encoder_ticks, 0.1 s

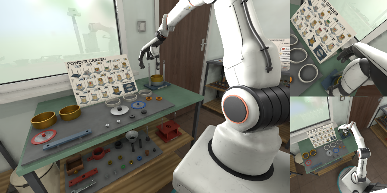R joints 34 25 81 15 60 -74, 673 -287 187, -2 0 -100, 99 16 -1, 104, tips 22 4 177, 33 129 178, 9 129 178, -14 57 94, -30 56 84. Torso joints 405. Base. Camera 56 403 392, 63 -64 -43, -73 -68 -6
2436,2327,2966,2223,2730,1207,104,22,4,177,33,129,178,9,129,178,-14,57,94,-30,56,84,405,0,0,2048

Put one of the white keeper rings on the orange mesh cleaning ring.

2397,2273,3100,2259,2583,1307,104,22,4,177,33,129,178,9,129,178,-14,57,93,-30,55,85,405,0,0,2048
